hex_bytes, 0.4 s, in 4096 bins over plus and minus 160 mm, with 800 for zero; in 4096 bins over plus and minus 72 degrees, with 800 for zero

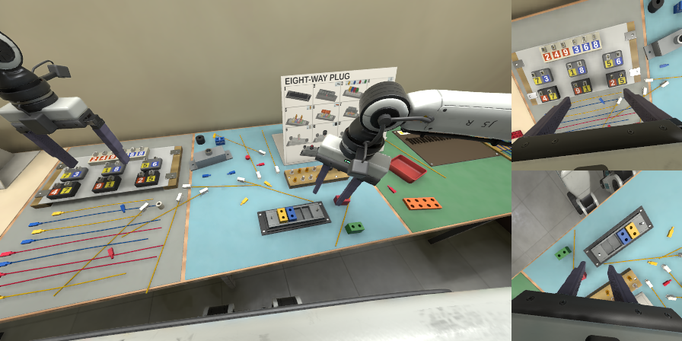R 200 401 253, -1 100 0, -82 -1 58, 54. L -432 339 322, 0 100 0, 100 0 10, 128. Base. Head -6 50. Camera 486, 0 76 65, 100 0 0

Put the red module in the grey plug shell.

61A67D82F80080262A93D800800800800800800000800800800800800
